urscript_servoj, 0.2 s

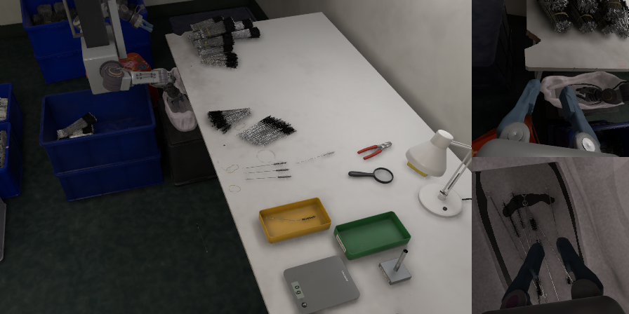R joints 71 -17 50 57 32 16 76, 383 103 413, 35 28 -90, 93 0 36, 18. L joints 113 125 100 144 63 -10 101, 294 369 775, 79 -22 -58, -26 -97 1, 28. Torso joints 188. Base. Camera 99 -1994 2058, 21 67 -72, 96 -29 1
servoj([1.2340, -0.3040, 0.8699, 0.9971, 0.5568, 0.2833, 1.3222]) # right
rq_move(191) # right
servoj([1.9792, 2.1829, 1.7412, 2.5077, 1.0966, -0.1658, 1.7700]) # left
rq_move(157) # left
set_torso([0.188])
set_base([0.000, 0.000, 0.0000])

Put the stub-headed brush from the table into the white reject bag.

servoj([1.3436, -0.2104, 0.9081, 1.2437, 0.5739, 0.3908, 1.3780]) # right
servoj([1.9793, 2.1828, 1.7409, 2.5088, 1.0964, -0.1646, 1.7704]) # left
